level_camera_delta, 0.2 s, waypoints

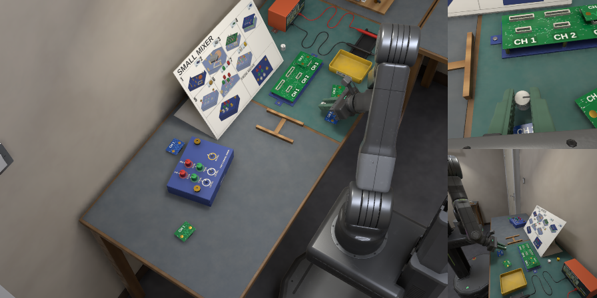R 250 1599 1175, -63 63 46, 59 0 81, 17. Base. Camera 1652, -5 85 53, 100 6 0

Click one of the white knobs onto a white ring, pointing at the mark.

R505463484499496501483 B500500500
